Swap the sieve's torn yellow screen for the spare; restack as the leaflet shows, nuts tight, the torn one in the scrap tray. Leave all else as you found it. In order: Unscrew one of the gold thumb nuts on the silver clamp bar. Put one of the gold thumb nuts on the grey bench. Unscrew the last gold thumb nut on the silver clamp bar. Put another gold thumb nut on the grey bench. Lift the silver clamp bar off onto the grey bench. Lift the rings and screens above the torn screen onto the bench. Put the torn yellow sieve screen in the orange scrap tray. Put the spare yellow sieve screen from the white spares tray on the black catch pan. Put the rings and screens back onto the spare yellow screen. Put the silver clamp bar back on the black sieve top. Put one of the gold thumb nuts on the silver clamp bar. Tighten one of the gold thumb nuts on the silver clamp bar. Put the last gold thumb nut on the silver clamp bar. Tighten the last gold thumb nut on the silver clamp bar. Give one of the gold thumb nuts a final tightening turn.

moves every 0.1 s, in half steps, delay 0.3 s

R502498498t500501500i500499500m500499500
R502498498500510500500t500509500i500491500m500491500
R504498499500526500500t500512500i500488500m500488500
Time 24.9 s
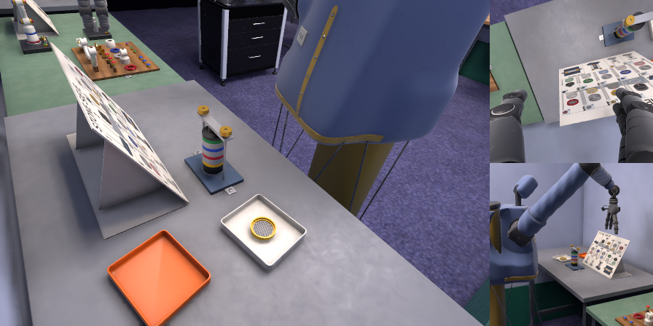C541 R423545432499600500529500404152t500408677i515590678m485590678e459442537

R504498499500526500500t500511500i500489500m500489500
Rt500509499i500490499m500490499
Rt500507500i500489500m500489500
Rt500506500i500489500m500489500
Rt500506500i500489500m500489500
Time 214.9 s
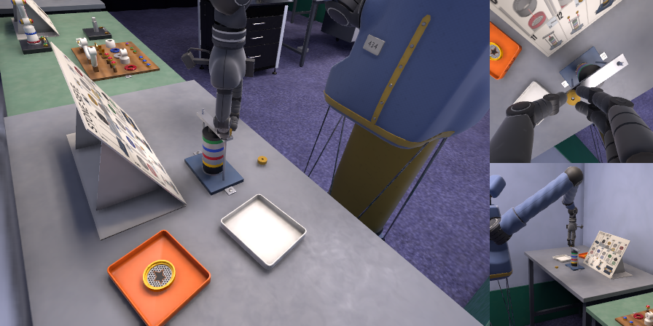C541 R500586382500600500518500598014t500481676i515517678m485518678e485458485

R504500501502592500500
R506500501502588500500e484524500
R506500501500588500500e494510501
R506500501500590500500
R506500501502594500500e486520500
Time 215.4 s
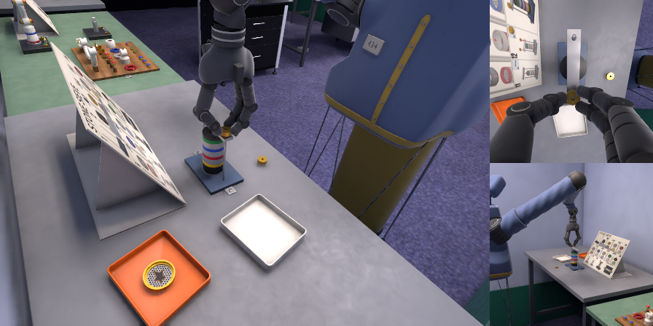C541 R499586383500600500589500546014t500481676i515517678m485518677e480464486

R504500501502598498500
R506500499500598500500e484526502
R506500501500594500500
R506500499500594500500e486524500
R506500499502592500500
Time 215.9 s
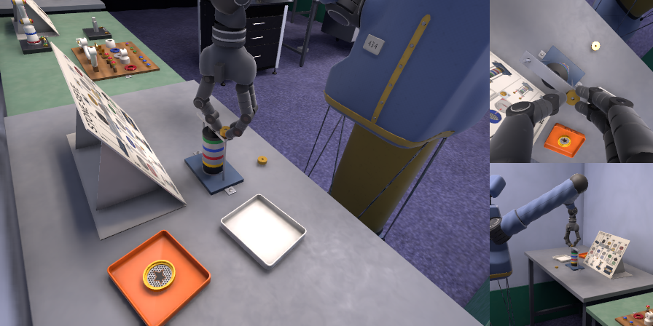C541 R499586383500600500591500460014t500481676i515516677m485518677e477468486

R506500499502592500500
R506500499500592500500e486526502
R506500499500594500500
R506500499500592500500e490518501
R504500499500578500500e508484501
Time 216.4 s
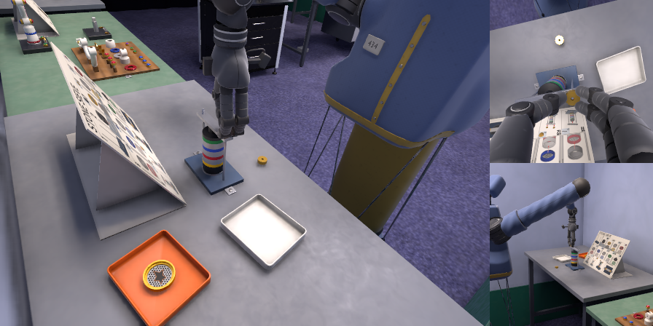C541 R500586384499600500526501403014t500481676i515516677m485518677e474474486

R504500499500562500500e518466503
R504500499500536500500
R504500499500512500500
hold
hold
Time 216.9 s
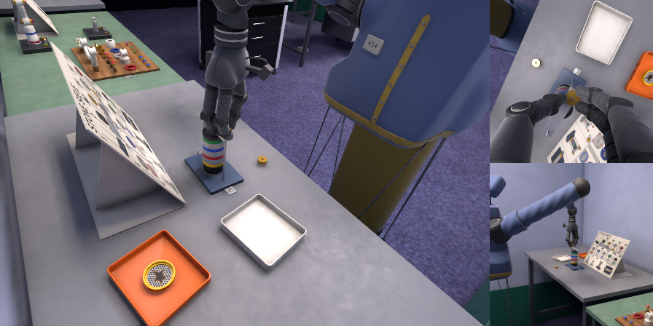C541 R500586384500600500450500413014t500481676i515516677m485518677e475472486

R504498499t500509497i500493498m500494498
Rt500501500i500499500m500499500
Rt500499500i500501500m500501500
Rt500497500i500503500m500502500
Rt500496500i500504500m500503500
R502498500t500494500i500507500m500506500
Ri500507500m500507500
Ri500505500
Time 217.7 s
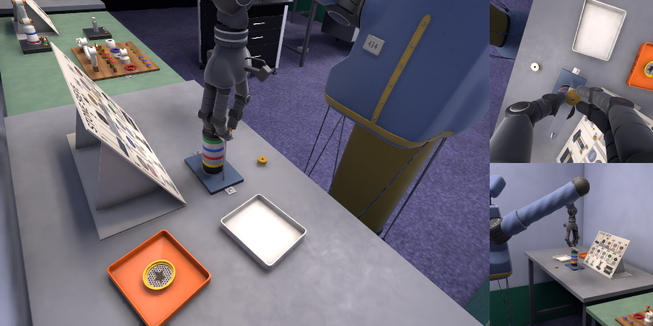C541 R500586383500600500445500416018t500479676i515518678m485519678e475472486

R504494499t500498500i500503500
R504480499e505490505
R504462501500498500500i500501500e509480509
R506448503500486500500t500499500e520462515
R508442503500470500500e538436516
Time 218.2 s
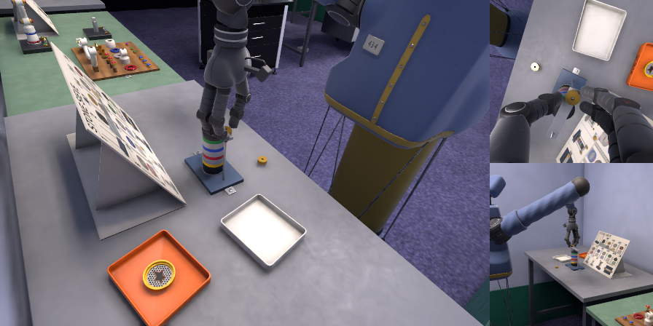C541 R500586383500600500446500416031t500473677i515526678m485527678e475472486

R513452508500446500500e538438516
R518466513500424500500e526458516
R520486515500410500500e516474514
R520500515500404500500e506488511
R520506515500406500500e497500510
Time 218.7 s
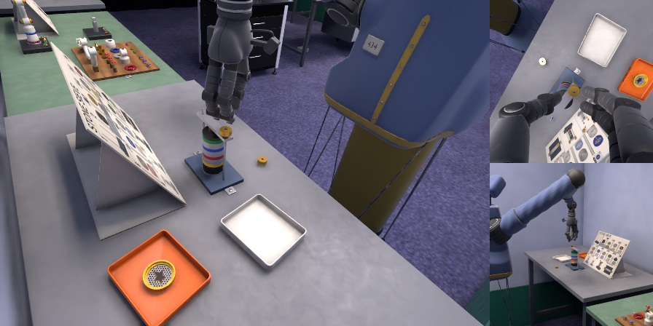C541 R502574385500600500467500406033t500472677i515527678m485527678e483459490

R520512515500408498500e497500508
R522516515500406500500e503494507
R522518515500402500500e505492505
R522516515500402500500e507490505
R522516517500402500500e507488505
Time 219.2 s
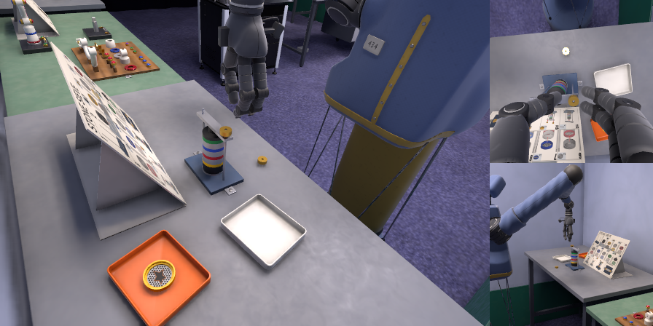C541 R507574389500600500552500415033t500471677i515527678m485527678e485454493

R522518517500402500500e505490505
R522518515498400498500e506492503
R522518517500402500500e508492503
R522518517500402500500e508492501
R522518515498402500500e506492501
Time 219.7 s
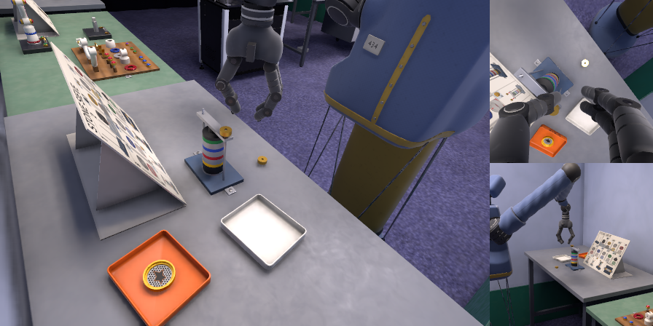C541 R512579393500600500600500492033t500471677i515527678m485527678e488451493

R522520515498402500500e506492499
R522522517500402500500e505496497
R522524517500402500500e503498494
R522528515500404500500e501500492
R520532515500406500500e502502488
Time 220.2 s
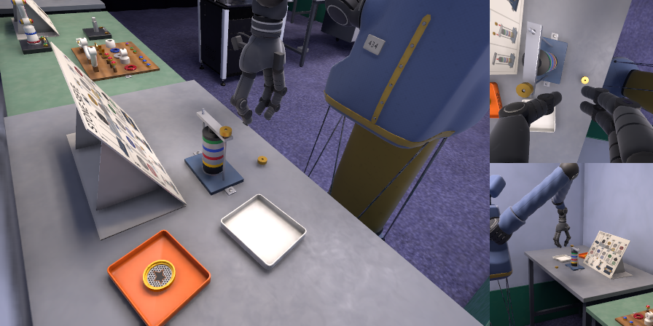C541 R518585398500600500565500576033t500471677i515527678m485527678e491447493

R520540515500408500500e498506486
R520544515498408498500e494510483
R520554515498414500500
R518562513498422500500
R515568510500436500500e468550467
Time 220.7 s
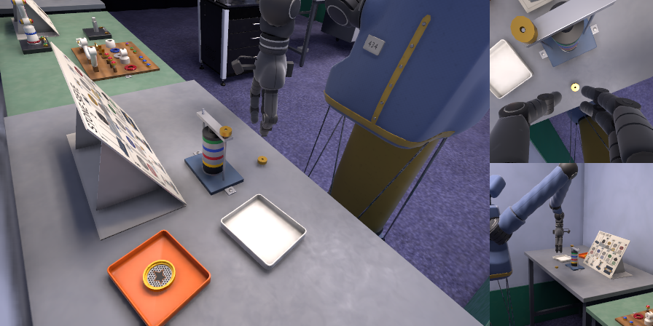C541 R523595402500600500479500598033t500471677i515527678m485527678e493447489

R509570507500456500500e454568471
R507562505500476500500e446578480
R506546503500490500500e460564486
R504524501e481534493
R504506501500500502500e492512499
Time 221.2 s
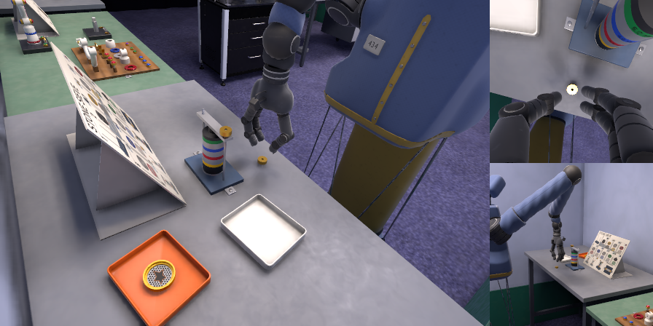C541 R526613405500600500423500564033t500471677i515527678m485527678e486457481

hold
hold
hold
R502512498
R502524500
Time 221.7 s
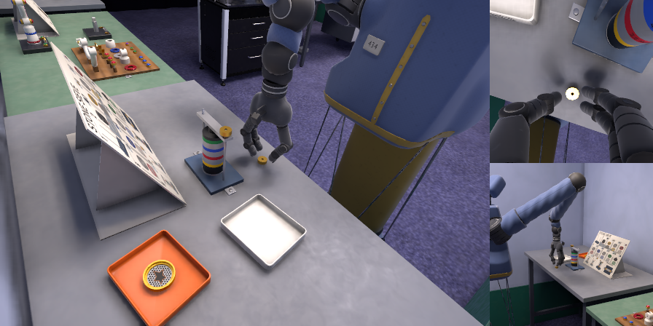C541 R527619406500600500420500560033t500471677i515527678m485527678e481465478

R502526500
R504520501
R504510501
hold
hold
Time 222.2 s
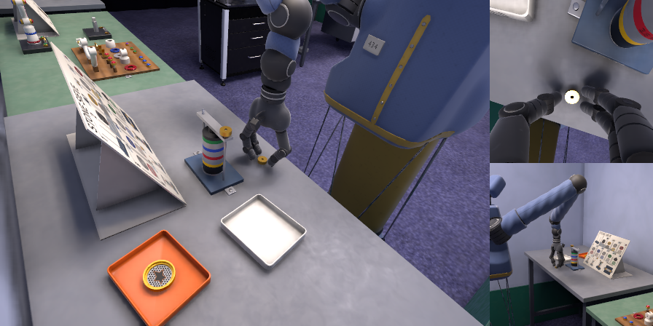C541 R527624406500600500420500560033t500471677i515527678m485527678e480469476

Rt500504500i500496500m500497500
Rt500505500m500496500
Ri500495500
Rt500505500i500495500m500496500
Rt500505500i500495500m500496500
Ri500495500m500496500
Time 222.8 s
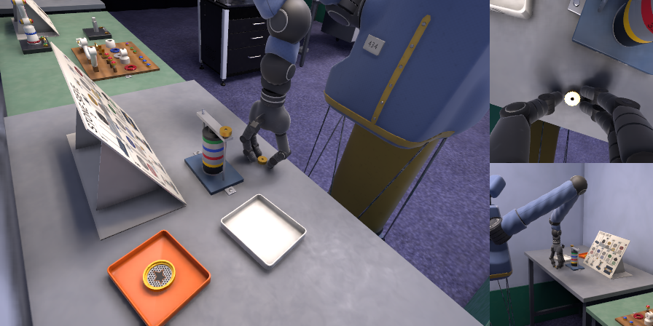C541 R527625406500600500420500560028t500474676i515524678m485525678e479470476

Rt500499500i500500501m500496500
Rt500499500i500501500m500499500
Rt500506498i500496499m500497499
Rt500513496i500492497m500494498
Rt500517494i500488496m500491497
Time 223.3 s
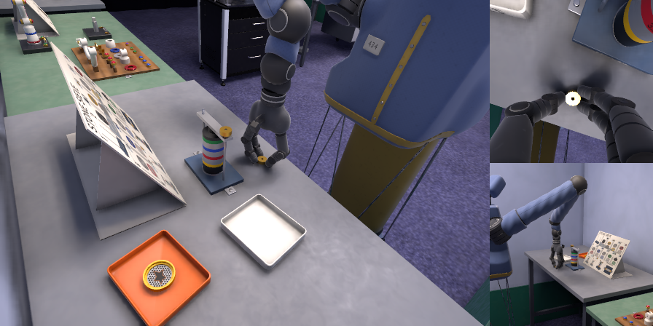C541 R527625406500600500420500560020t500478677i515520678m485521678e479470476

Rt500514495m500490497
Rt500513495i500487496m500489496
hold
hold
R502482498
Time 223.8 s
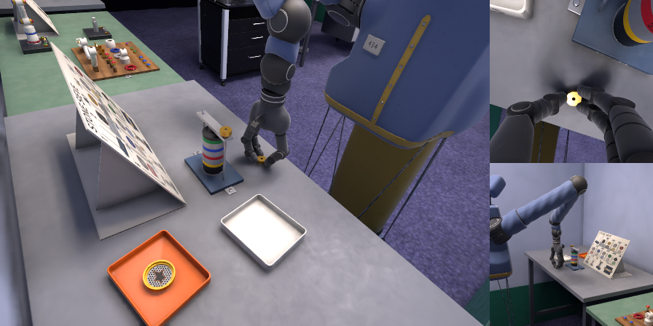C541 R527625406500600500420500560016t500482676i515519678m485519678e479470476

R500462498500498500500e507476521
R494440499500492500500e513460538
R484424500500486500500e515454553
R472420500500480500500e514454559
R464424501500472500500e514458559
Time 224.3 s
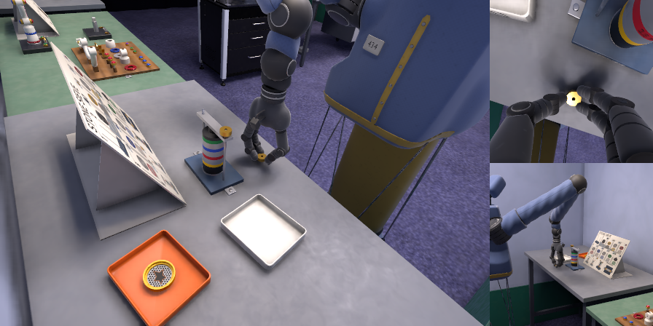C541 R526622406500600500420500560015t500481676i515519678m485519677e481467478

R456428500500468500500e514464557
R454432499500466500500e515468553
R452434499500464500500e515470549
R451438501502464500500e499492546
R449442501502464500500e485510544
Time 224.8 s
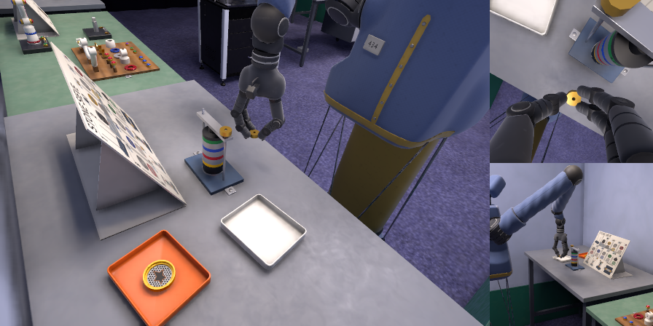C541 R518601406500600499409500541015t500481676i515519678m485519677e486454493

R447448500500464500500
R449450501500464500500
R452450499502462502500
R451456501502462502500
R449464501500464502500
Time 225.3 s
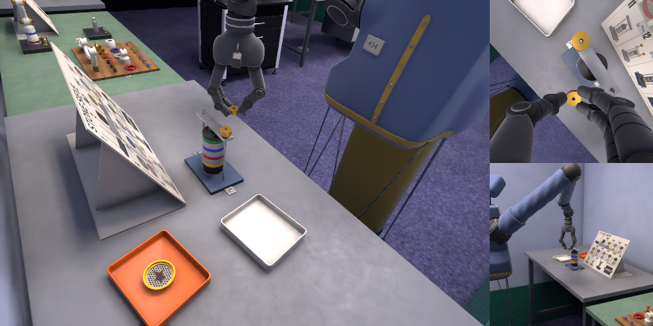C541 R503585407501600499400501507015t500481676i515519678m485519677e487451506

R449482501500466502500e511488506
R458498500500468500500e530468486
R474514500500478500500e540460473
R488524498500490502500e533470470
R498518500e515488482
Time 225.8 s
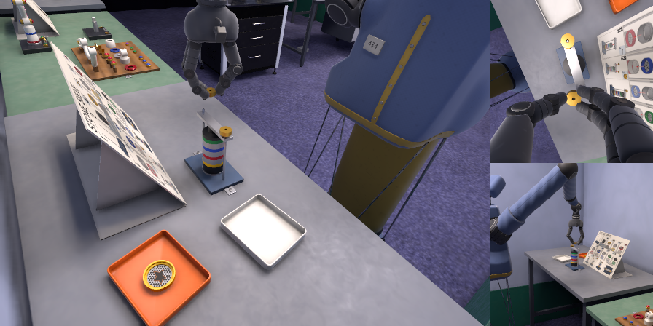C541 R488576408500600500404500472015t500481676i515519678m485519677e491446511

hold
hold
hold
hold
hold
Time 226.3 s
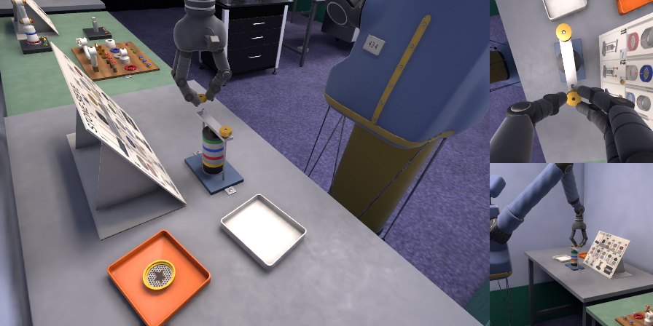C541 R484580408500600500407500462015t500481676i515519678m485519677e498439505

hold
R505498493e490510497
R510500487e483516493
R510502487e479522493
R510506489e479522493
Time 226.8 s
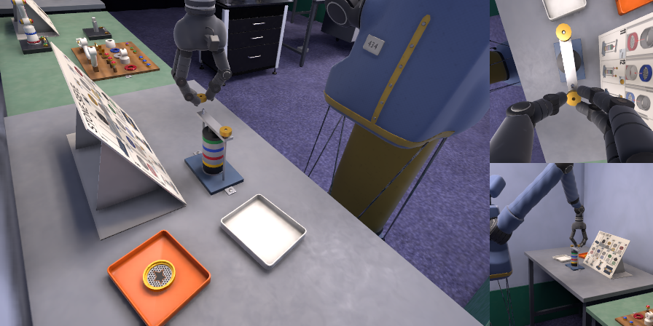C541 R484580408500600500407500462015t500481676i515519678m485519677e498439506

R507510493e483518493
R505510497
R504512499
R504510501i500487495
R502506500
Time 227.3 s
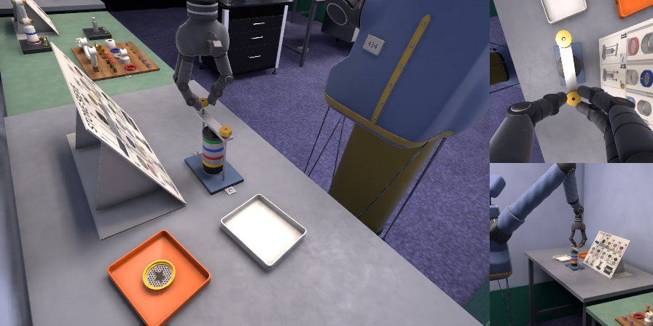C541 R486582405500600500407500462015t500481676i515519678m485519677e494443504

hold
hold
hold
hold
R502502500
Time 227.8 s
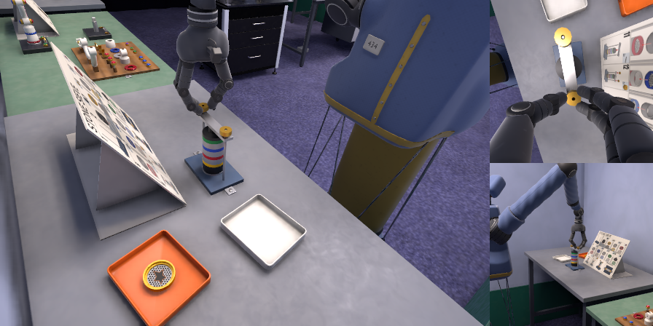C541 R486585405500600500407500462015t500481676i515519678m485519677e493444503

R502506500
R504504499
hold
Rt500513495m500492497
hold
R502498498500504500500t500514494i500487495m500491497
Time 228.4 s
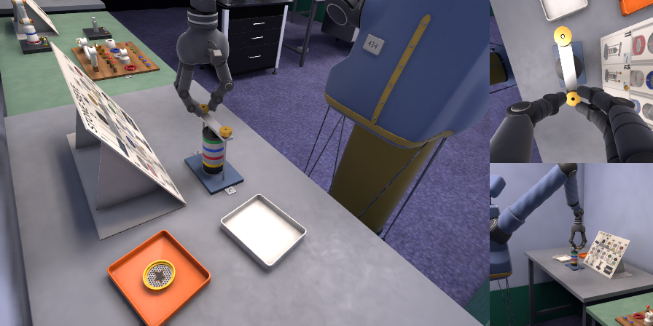C541 R486586405500600500407500462015t500481676i515518678m485518677e492445503

R504500499500530500500t500515494i500486495m500490497e475528506
R504500499500560500500t500516494e458548514
R503500496502580500500m500489496
R503498496502592500500
R505498497500596500500
R505500497500596500500e477528505
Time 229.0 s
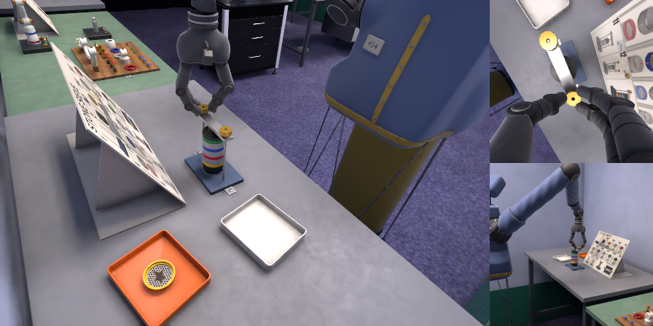C541 R486586404500600500400500492014t500481676i515518678m485518677e488449505

R503498496502596500500
R503498496502598500500
R503498496500596500500e481526503
R502498498500594500500
R502498498500596500500e484524502
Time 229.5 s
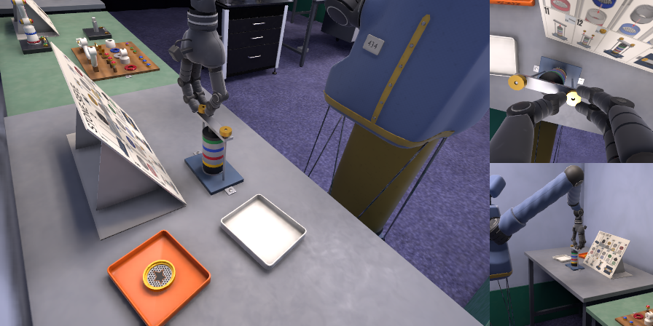C541 R486586404500600500433500574014t500481676i515518678m485518677e482456506

R502498498500596500500
R502498498502596500500
R502498498502596500500e486524500
R502498498500594500500
R502498498500594500500e485522504
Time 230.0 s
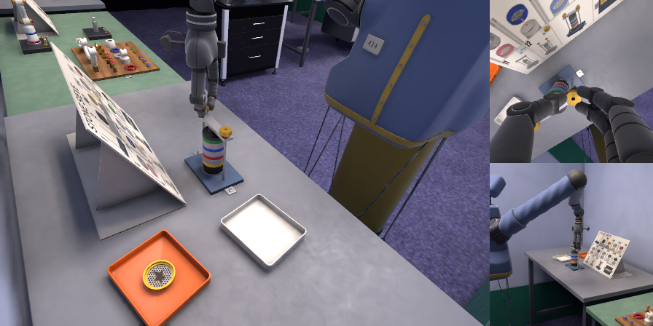C541 R485586403500600500519500598014t500481676i515518678m485518677e478462508

R502498500500592500500e496506499
R502498498502588500500
R502498500502590500500e492514503
R502498500500594500500
R502498500500596500500e487522506
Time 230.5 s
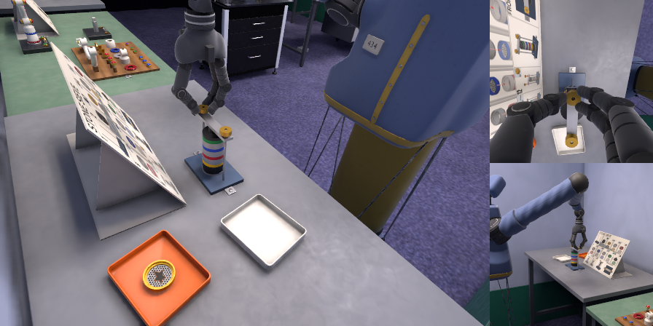C541 R484586404500600500588500547014t500481676i515518678m485518677e475466508

R504498501500596500500
R504498501500594500500e487522504
R504498501502596500500
R504498501502596500500e488520502
R504498501500594500500
